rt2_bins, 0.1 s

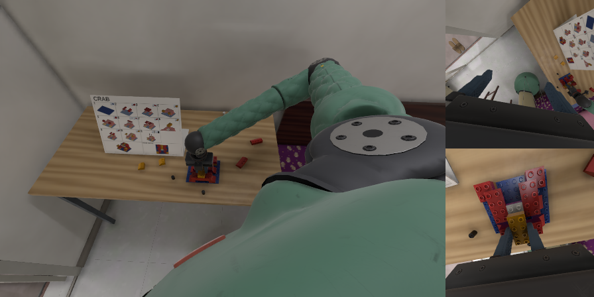R 498 -234 793, 0 0 -100, -67 -74 0, 30. L 733 323 1315, 0 0 -100, 0 -100 0, 110. Head -39 54. Camera 119 -45 1551, 45 -37 -82, -63 -78 1

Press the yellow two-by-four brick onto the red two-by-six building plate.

0 128 128 128 128 128 126 252 128 128 128 128 128 128 0 128 128
